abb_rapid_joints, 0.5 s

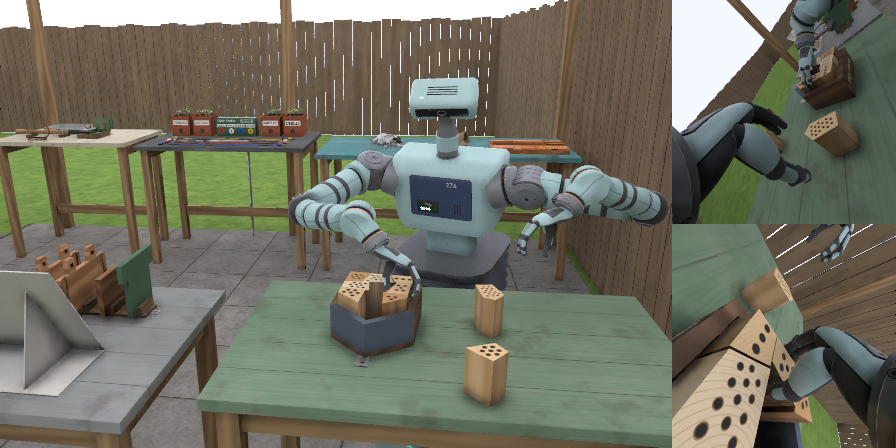R joints 82 35 -55 87 106 -63 -24, 560 57 923, 29 17 -94, -13 98 14, 38, tips 13 13 104, 18 63 105, 3 65 105. L joints -13 81 45 132 118 -68 18, 401 320 1016, 21 -15 -97, -78 56 -26, 63, tips 12 -2 105, 18 -77 105, 3 -77 105. Torso joints 177. Base. Camera 1733 525 1491, -84 -46 -30, -47 88 -2
T_ROB_R: MoveAbsJ [82.3,35.4,-55.3,87.0,106.0,-63.3,-23.9], vmax, fine, tool0;
T_ROB_R: g_MoveTo 38.4;
T_ROB_R: Set_thumb [13.4,13.1,104.4];
T_ROB_R: Set_index [18.1,62.7,105.2];
T_ROB_R: Set_middle [3.3,65.5,105.1];
T_ROB_L: MoveAbsJ [-12.5,81.1,45.5,132.2,118.2,-68.4,18.3], vmax, fine, tool0;
T_ROB_L: g_MoveTo 62.9;
T_ROB_L: Set_thumb [12.2,-1.7,104.6];
T_ROB_L: Set_index [17.6,-77.2,105.5];
T_ROB_L: Set_middle [3.4,-77.3,105.3];
Set_torso [176.8];
Set_base [0.0,0.0,0.0];

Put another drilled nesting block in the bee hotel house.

T_ROB_R: MoveAbsJ [82.6,35.4,-55.2,87.1,106.1,-63.5,-23.6], vmax, fine, tool0;
T_ROB_R: g_MoveTo 43.0;
T_ROB_R: Set_thumb [13.2,11.4,104.4];
T_ROB_R: Set_index [17.8,65.7,105.2];
T_ROB_R: Set_middle [3.2,68.3,105.0];
T_ROB_L: g_MoveTo 63.2;
T_ROB_L: Set_index [17.6,-77.7,105.4];
T_ROB_L: Set_middle [3.5,-77.5,105.3];
Set_base [-0.1,0.1,0.0];
